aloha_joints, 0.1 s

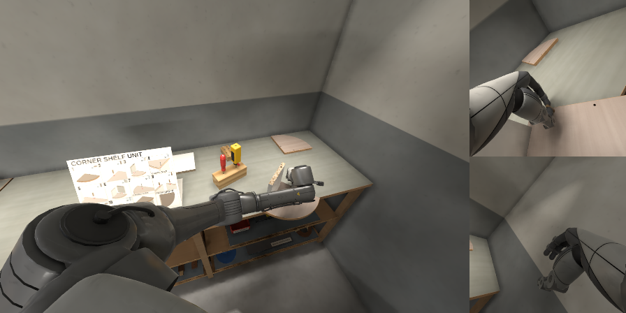R joints 39 39 -9 124 16 -83 31, 700 -313 471, 60 -5 -80, 80 5 60, 48, tips 13 18 134, 25 83 135, 7 82 135, -12 83 131. L joints 46 7 -45 59 -1 -72 73, 773 68 37, 6 2 -100, -93 -36 -6, 0, tips 18 -41 122, 19 -60 124, 7 -49 68, -11 -47 60. Torso joints 825. Base. Head 31 40. Camera 130 42 713, 66 39 -64, 51 -86 0
[0.795, 0.124, -0.789, 1.038, -0.022, -1.261, 1.282, 0.00, 0.018, -0.041, 0.122, 0.019, -0.060, 0.124, 0.007, -0.049, 0.068, -0.011, -0.047, 0.060, 0.687, 0.688, -0.149, 2.159, 0.287, -1.453, 0.539, 0.47, 0.013, 0.018, 0.134, 0.025, 0.083, 0.135, 0.007, 0.082, 0.135, -0.012, 0.083, 0.131, 0.825, 0.000, 0.000, 0.000, 0.538, 0.696]

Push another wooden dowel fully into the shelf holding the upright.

[0.795, 0.124, -0.789, 1.035, -0.022, -1.258, 1.282, 0.01, 0.017, -0.047, 0.120, 0.020, -0.054, 0.121, 0.007, -0.049, 0.068, -0.012, -0.047, 0.060, 0.687, 0.688, -0.149, 2.158, 0.287, -1.453, 0.539, 0.47, 0.013, 0.019, 0.133, 0.025, 0.083, 0.135, 0.007, 0.083, 0.135, -0.011, 0.083, 0.131, 0.825, 0.000, 0.000, 0.000, 0.538, 0.696]
